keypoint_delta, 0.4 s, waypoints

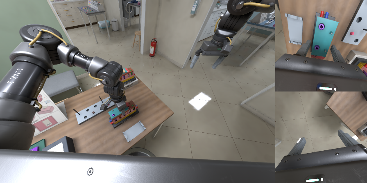R 358 305 420, 0 100 0, -100 0 4, 110. L -110 531 280, 0 100 0, -57 0 82, 68. Base. Camera 1459, 0 78 62, 100 0 0

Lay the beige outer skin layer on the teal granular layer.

R500500500 L500478500500500500500500500 B500500500
